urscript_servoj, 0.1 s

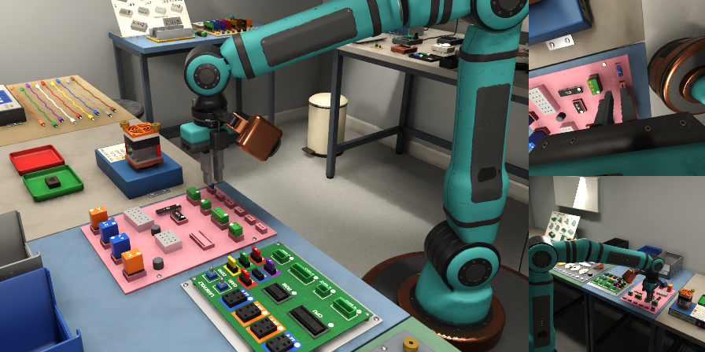R joints 14 0 108 0 72 -119, 628 -140 54, 0 1 -100, -96 -26 0, 14. Camera 838 751 512, -30 -84 -45, -94 34 0
servoj([0.2445, 0.0034, 1.8873, 0.0077, 1.2505, -2.0842])
rq_move(223)

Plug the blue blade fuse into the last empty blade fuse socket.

servoj([0.2990, 0.0173, 1.8866, -0.0030, 1.2366, -2.1339])
